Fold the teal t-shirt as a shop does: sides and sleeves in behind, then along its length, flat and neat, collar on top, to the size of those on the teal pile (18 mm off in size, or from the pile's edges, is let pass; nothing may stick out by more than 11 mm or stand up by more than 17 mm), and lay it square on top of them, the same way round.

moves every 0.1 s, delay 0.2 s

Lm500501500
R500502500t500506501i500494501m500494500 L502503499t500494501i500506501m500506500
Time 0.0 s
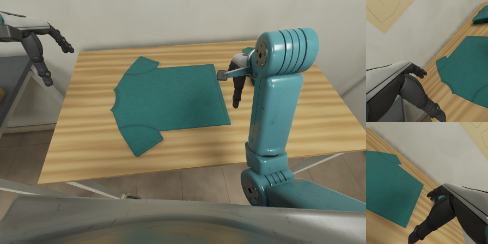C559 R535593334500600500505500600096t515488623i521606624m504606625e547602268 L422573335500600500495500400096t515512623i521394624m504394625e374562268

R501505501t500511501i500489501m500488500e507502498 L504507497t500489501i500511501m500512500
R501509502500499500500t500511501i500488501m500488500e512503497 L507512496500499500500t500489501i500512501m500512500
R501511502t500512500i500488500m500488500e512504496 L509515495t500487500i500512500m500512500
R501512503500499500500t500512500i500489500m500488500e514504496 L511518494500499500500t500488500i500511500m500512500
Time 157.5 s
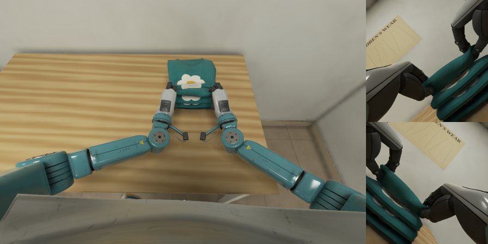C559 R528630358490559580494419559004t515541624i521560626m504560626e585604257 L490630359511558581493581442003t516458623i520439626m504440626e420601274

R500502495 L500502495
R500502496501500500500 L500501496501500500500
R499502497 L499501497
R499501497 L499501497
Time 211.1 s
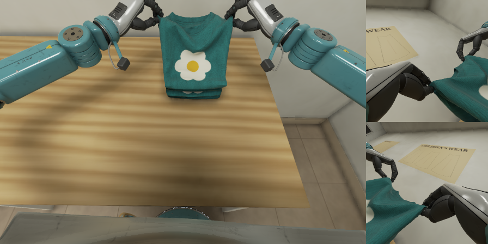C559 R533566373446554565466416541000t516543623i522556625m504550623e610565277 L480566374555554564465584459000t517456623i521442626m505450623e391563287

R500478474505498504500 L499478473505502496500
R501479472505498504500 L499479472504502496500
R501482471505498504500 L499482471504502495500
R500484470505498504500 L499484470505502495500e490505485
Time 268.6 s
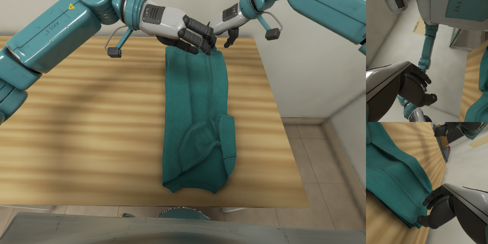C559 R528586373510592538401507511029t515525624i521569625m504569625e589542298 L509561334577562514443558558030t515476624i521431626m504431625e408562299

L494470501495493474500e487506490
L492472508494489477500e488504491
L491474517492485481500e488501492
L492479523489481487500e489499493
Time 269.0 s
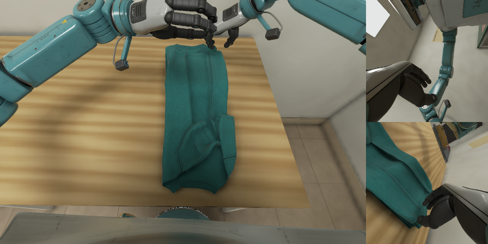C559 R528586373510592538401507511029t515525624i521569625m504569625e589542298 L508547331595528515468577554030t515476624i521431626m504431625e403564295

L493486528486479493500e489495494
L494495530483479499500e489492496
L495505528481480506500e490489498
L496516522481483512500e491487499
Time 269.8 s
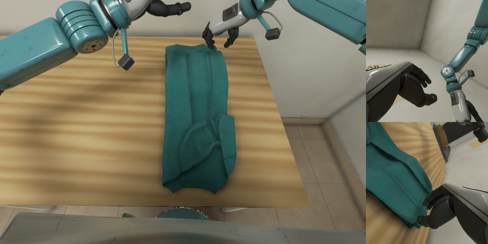C559 R528586373510592538401507511029t515525624i521569625m504569625e589542298 L503543350578536551457590503030t515476624i521431626m504431625e393558291

L490535479483501523500e494487498
L488534473485504522500e495487499
L487532470486505522500e495489499
L485527468487506521500e496490499
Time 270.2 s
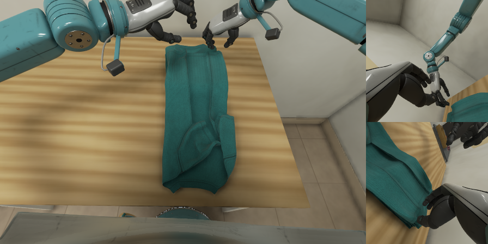C559 R528586373510592538401507511029t515525624i521569625m504569625e589542298 L498561345554574540428565475030t515476624i521431626m504431625e391553291

L485523467488508518500
L484519469489509516500
L485515472490508515500
L486512474492507513500
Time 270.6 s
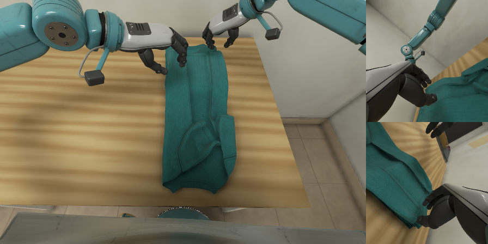C559 R528586373510592538401507511029t515525624i521569625m504569625e589542298 L491574330531593520411536473030t515476624i521431626m504431625e388549290

L488509478493507510500
L490506483495505507500
L493504489497504505500
L496502494498502503500
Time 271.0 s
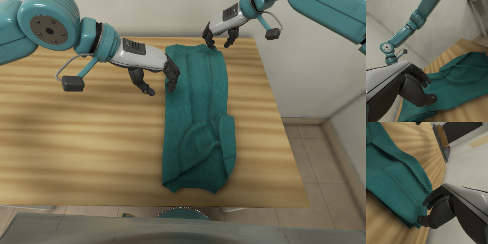C559 R528586373510592538401507511029t515525624i521569625m504569625e589542298 L484580319515599505403515481030t515476624i521431626m504431625e387546289

hold
hold
hold
R499501500 L505500500500501500500
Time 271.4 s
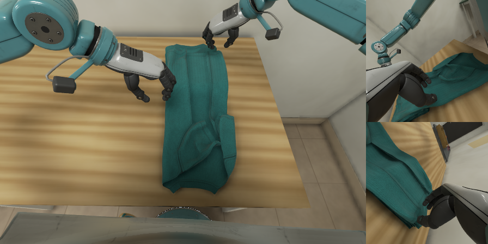C559 R528586373510592538401507511029t515525624i521569625m504569625e589542298 L482581315510600502402510484030t515476624i521431626m504431625e387545289

R498501501 L509501500500501499500
R498502501 L513502500500501499500
R497502501 L514503500500501499500
R497503501 L517503500500502499500
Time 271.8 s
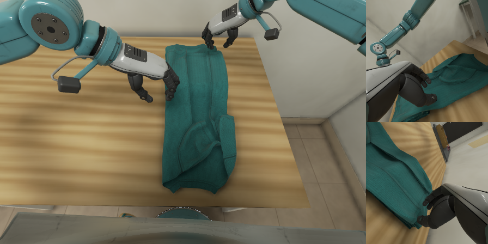C559 R528587374510592538401507511029t515525624i521569625m504569625e588542298 L485581315510599502402511485030t515476624i521431626m504431625e388546290

R496503501 L519504500500502499500
R496503501 L521505500500502498500
R496504501 L521506501500502498500
R497505502 L522508500500502498500
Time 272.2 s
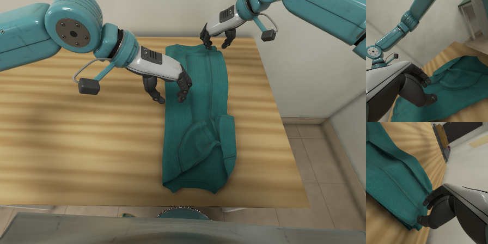C559 R526588374510592538401507511029t515525624i521569625m504569625e587543299 L493582315512599501401512488030t515476624i521431626m504431625e394547294

R497505502 L524509500500503498500
R496504501 L525510500500503498500
R496504501 L524510501501503498500
R497505501 L524511500501503498500e519505508
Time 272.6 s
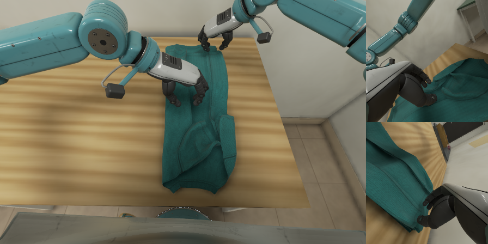C559 R525590375510592538401507511029t515525624i521569625m504569625e586544299 L503586315515599500401515491030t515476624i521431626m504431625e401551299

R497505502501501500500 L524512500500503498500
R498505501 L524513501500502498500
R498506501500500500500 L523513501500502498500
R499506501 L523514500501502499500
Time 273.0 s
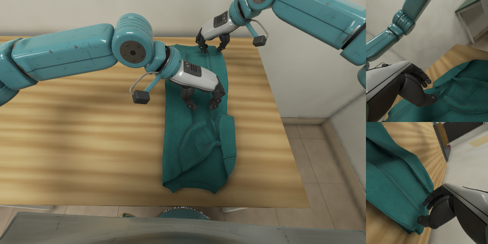C559 R523592375511592538401507512029t515525624i521569625m504569625e584545300 L513591316517599500402517496030t515476624i521431626m504431625e410554302

R499506501 L523515500501502499500
R499505500 L520516500500502499500
R498505500 L517516501500502499500
R498505500 L513516501
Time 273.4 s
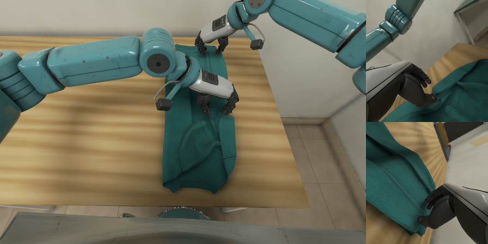C559 R523594376510592538401507511029t515525624i521569625m504569625e583546300 L523597316519598500402519499030t515476624i521431626m504431625e419558304

R499505501 L509515500500501499500
R500504501 L505515499
R500503500 L503514500
R500503500 L503512500
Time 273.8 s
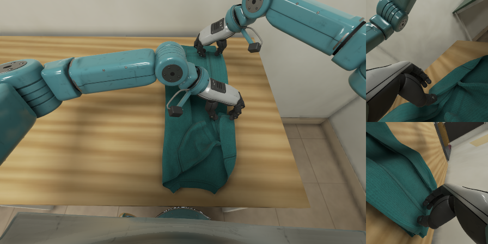C559 R522597376510592538401507511029t515525624i521569625m504569625e583547300 L528604316520598499402520501030t515476624i521431626m504431625e425562304

R500503500 L502510500
L501506500
L500502500
hold
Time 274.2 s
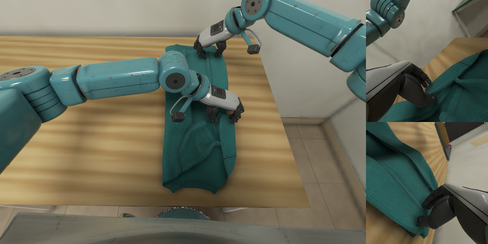C559 R522598376510592538401507511029t515525624i521569625m504569625e582548300 L529609316520598499402520501030t515476624i521431626m504431625e426565303

hold
Rt500501500i500499500m500498500 L500501500t500497499i500503499m500501499
R500501500t500503500i500497500m500497500 L500502500t501491498i500507498m500503499
Rt501506499i500497499m500499499 L500503500t500498500i500502500m500501500
R501502500t501515497i500491498m500496499 Lt501486497i500508498m500504499
Rt500503500i500498500m500499500 L500501500t502475491i499516495m500509497
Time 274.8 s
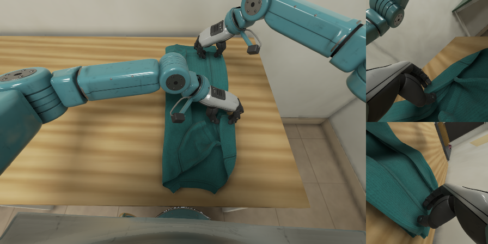C559 R522598376510592538401507511026t515526624i521567625m504567625e582548300 L529610316520598499402520501023t515471623i521435624m504432625e426566303

Rt500506498i500496499m500497499 Lt500502501i500499501m500501501
Rt501510497i500492498m500494499 Lt500501501i500499501m500501501
Rt502517494i499488496m500492498 Lt501495499i500505499m500502500
Rt502517493i499488496m500493498 Lt502480492i500515495m500508497
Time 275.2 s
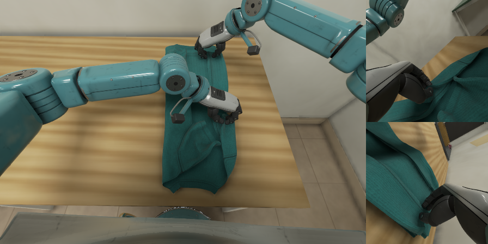C559 R522598376510592538401507511014t516535623i521562624m504565624e582548300 L529610316520598499402520501007t516461621i520441624m504437624e426566303

Rt502520491i499486495m501492497 Lt502481492m500508497
Rt502515494i500489496m501495499 Lt499507503i500496502m500497502
Rt501510496i500491497m500498500 Lt500499501i499501500m500498502
Rt501507497i500491497 Lt500493498i499506498m500501500
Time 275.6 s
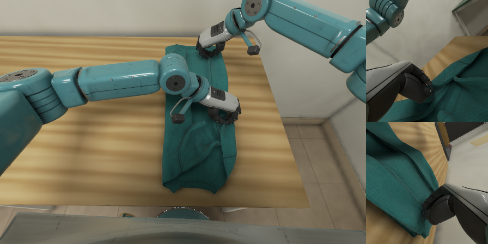C559 R522598376510592538401507511000t516544620i520556623m504557622e582548300 L529610316520598499402520501000t516458621i521443624m504442623e426566303

Rt500504499i499493498m500500501 Lt501490496i500508497
Rt501505499 Lt501490496i500508497m500504498
Rt501511496i499489496m500498500 Lt501486494i500511496m500504499
Rt502515494i499486495m500496499 Lt502482492i499514495m500505499
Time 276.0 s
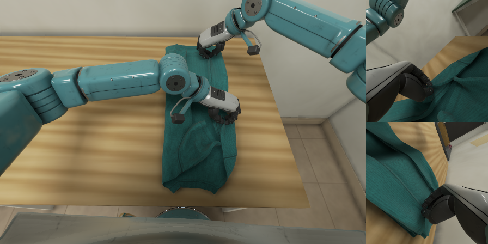C559 R522598376510592538401507511000t516544621i521557624m504555623e582548300 L529610316520598499402520501000t516458622i521443624m504442623e426566303

Rt503521489i499481492m500493497 Lt504472484i498521490m501508497
Rt504525486i499478490m500493497 Lt504470483i498523489m501508496
Rt504528484i499476489m500493497 Lm501508496
Rt505528484i499476488m500495498 Lt504470482i497524488
